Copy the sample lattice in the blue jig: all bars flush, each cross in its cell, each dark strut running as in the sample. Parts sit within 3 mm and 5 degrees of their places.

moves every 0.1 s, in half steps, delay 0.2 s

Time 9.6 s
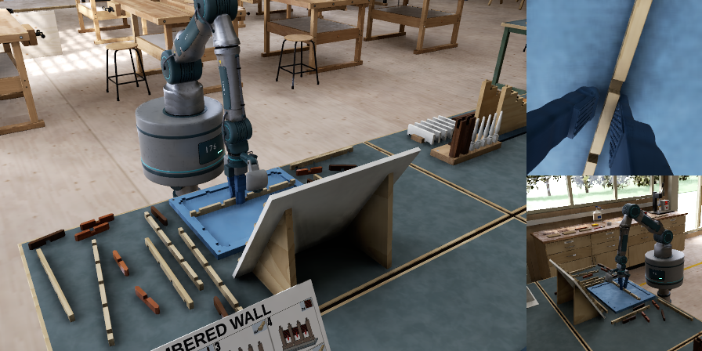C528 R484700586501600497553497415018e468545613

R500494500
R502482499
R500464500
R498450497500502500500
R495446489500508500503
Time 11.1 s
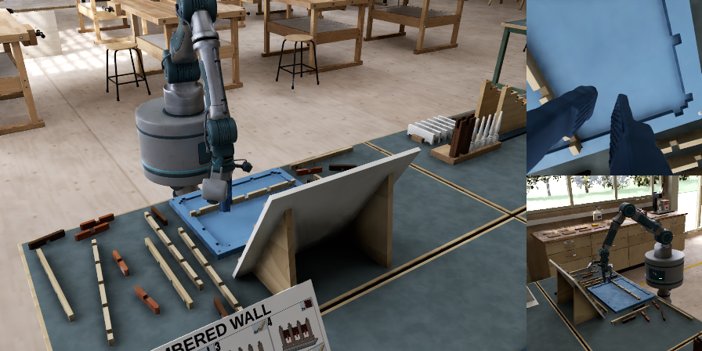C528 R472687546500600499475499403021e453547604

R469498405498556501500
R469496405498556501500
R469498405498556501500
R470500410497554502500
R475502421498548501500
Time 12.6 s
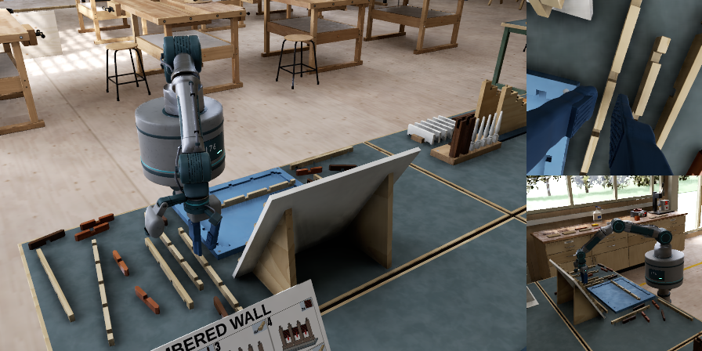C528 R460693507499600499413498450023e445576586

R499518503
R499518503
R501526504
R502522503
R505510504
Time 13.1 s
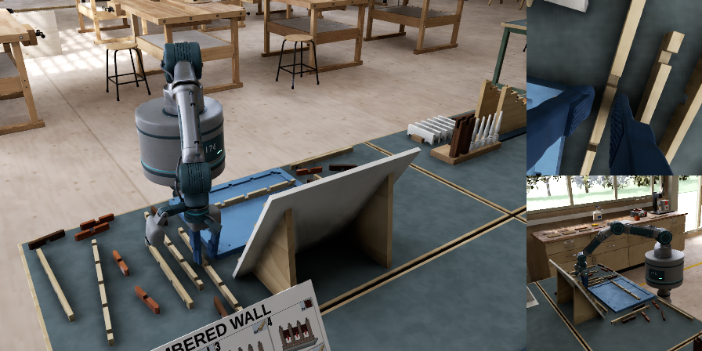C528 R459701508499600499413498450024e445581585

hold
hold
hold
R499498503500500500476
hold
R499496503
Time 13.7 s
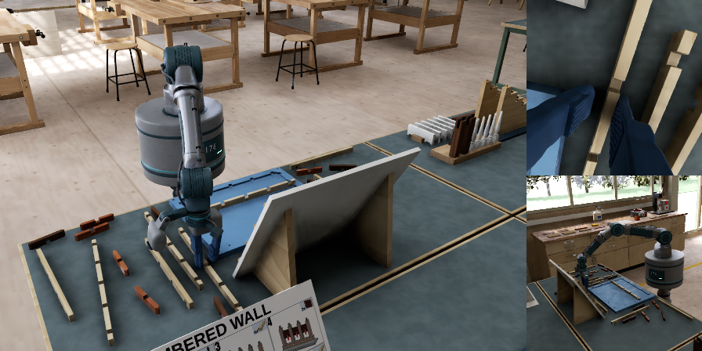C528 R460703508499600499413498450024e446582585

hold
hold
hold
R499474503
R498450504
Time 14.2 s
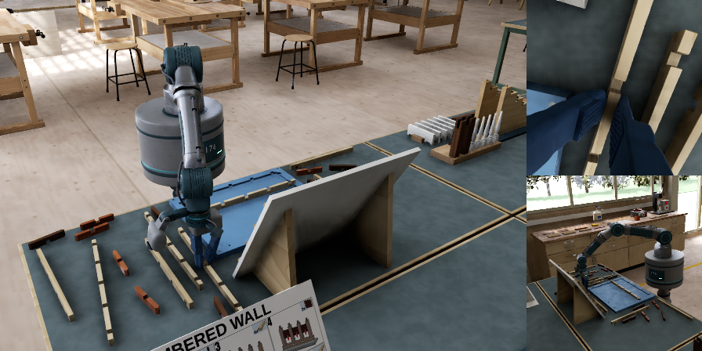C528 R460703508498600499413498450011e446582585

R493436512
R485440524
R466452551
R449464579
R443476604
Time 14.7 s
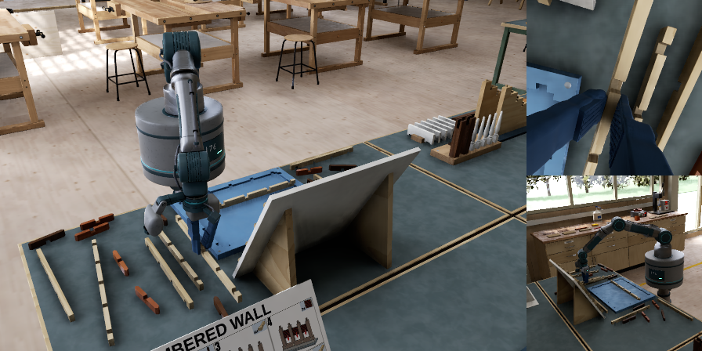C528 R457690512498600499413498450011e444568589

R452482617
R479490621
R510496618501496502500
R546498599503482501500
R569498577503466501500
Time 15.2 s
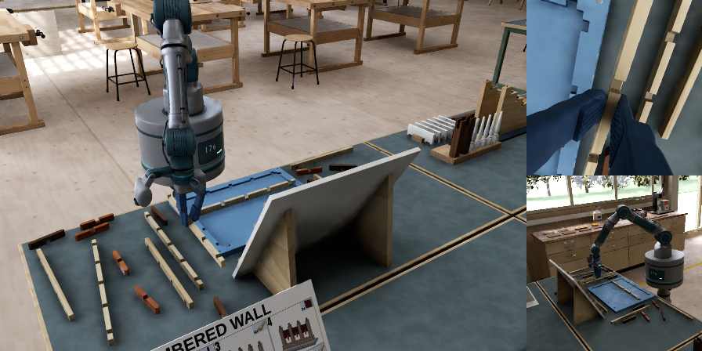C528 R448687541499600498414498449011e440547601

R574498552503448501500
R567498537502436499500
R560496526502430499500
R557496522501428497500
R556496521499428498500
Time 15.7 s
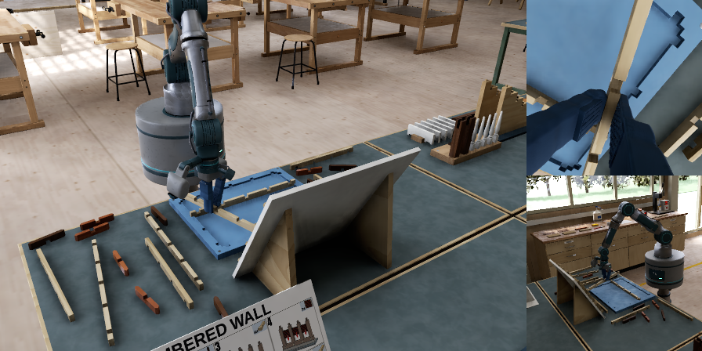C528 R465687554498600499447498416011e450543606

R554496520499430498500
R554496520500430500500
R556498521500430500500
R559498524499432498500
R560498526501434497500
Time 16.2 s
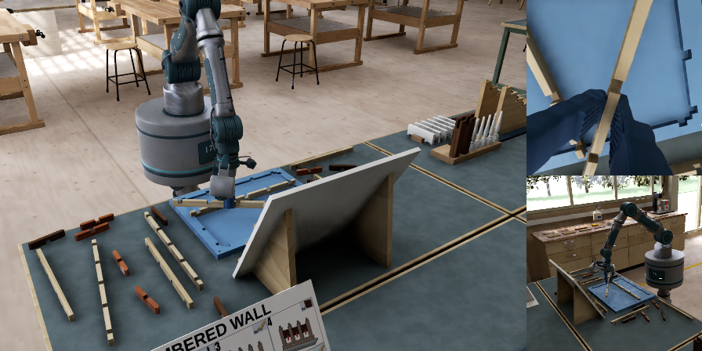C528 R480687559499600498509498400011e459543609

R557498529502444499500
R553500530500456500500
R539502527499474498500
R526504521499488498500
R512502511
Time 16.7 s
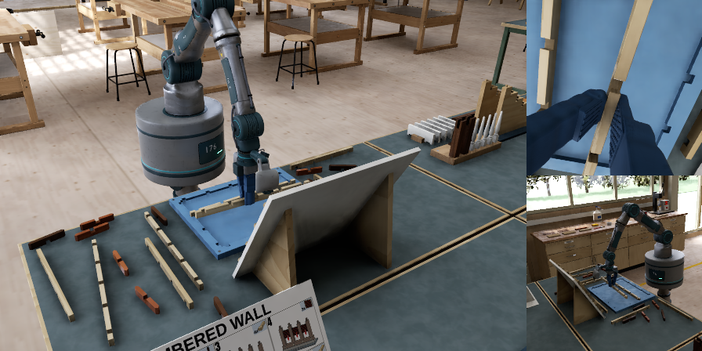C528 R494688566500600498552498415011e467544613

R503500505
hold
hold
R499516503499500498500
R501534502498500497500
R499538503
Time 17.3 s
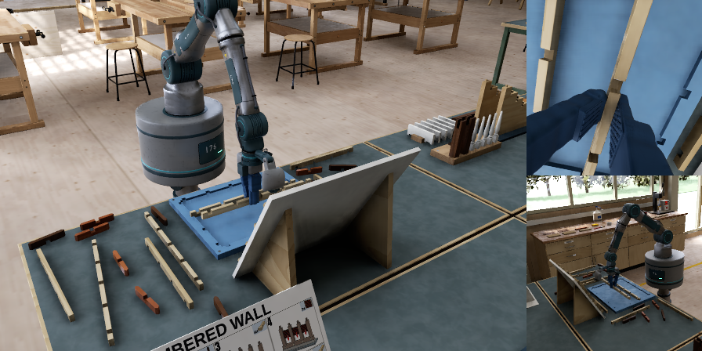C528 R496689567501600497553497415011e468545613

R499528503
R499520503
R499514503
R499510503
R499510503
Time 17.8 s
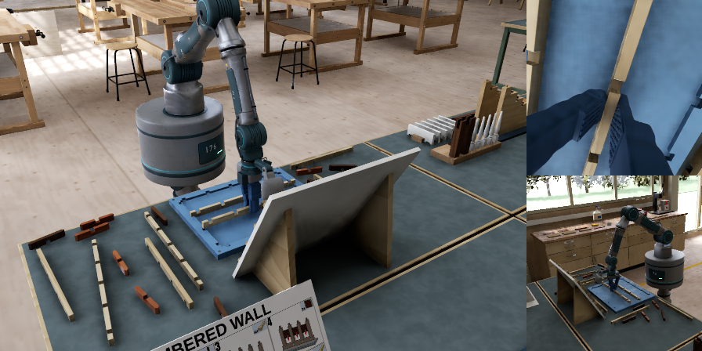C528 R496698567502600497553496415011e470550609

R501508502
R501504502
R499500503
hold
hold
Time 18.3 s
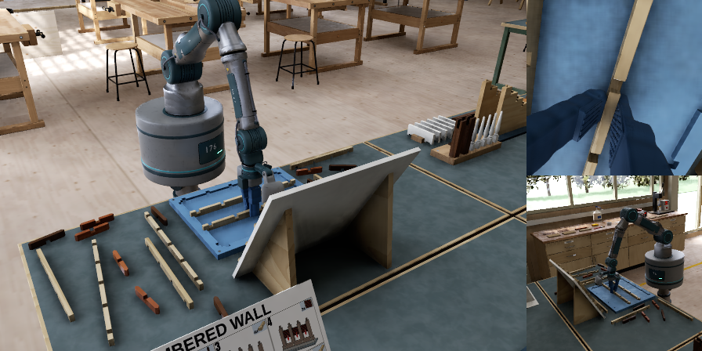C528 R496700567502600497553496415011e471552608

R501496502
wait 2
R499498503
R499498503500500500514
R499498503500500500507
hold
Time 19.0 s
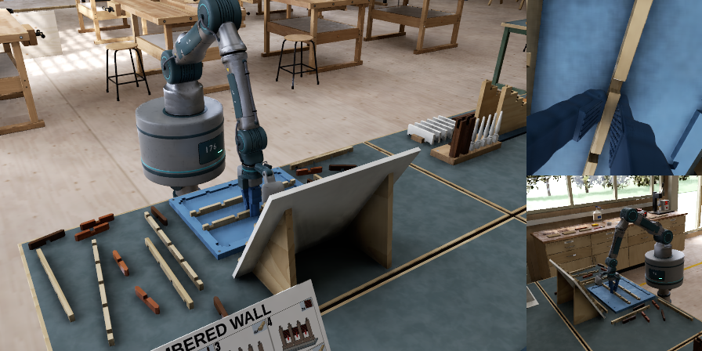C528 R496700567502600497553496415011e471552608

hold
hold
R498496501
R500494500
R500478500
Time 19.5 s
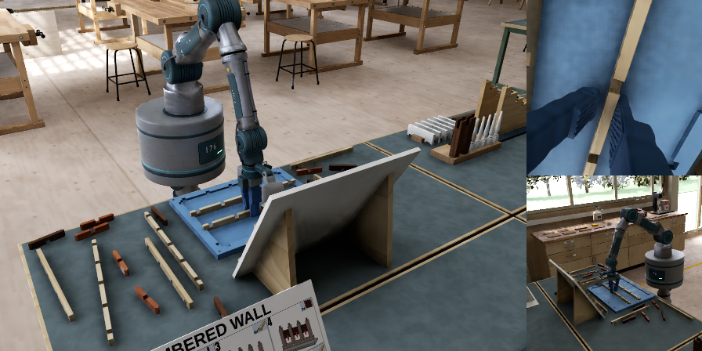C528 R496700567502600497553496415018e471552608

R500454500
R492422495500496500500
R481396489500490500506
R460392469500480500500
R438406449501470502500
